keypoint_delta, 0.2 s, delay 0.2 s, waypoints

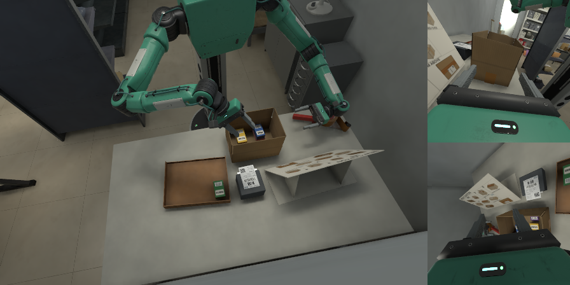R 68 666 450, 63 75 -23, -78 63 -9, 63. L 396 918 673, -97 8 -22, -23 -6 97, 100. Base. Camera 1066, -6 86 51, 100 7 0

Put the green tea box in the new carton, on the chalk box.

R401499453498482459498482449 L500500500500500500500500500 B500500500
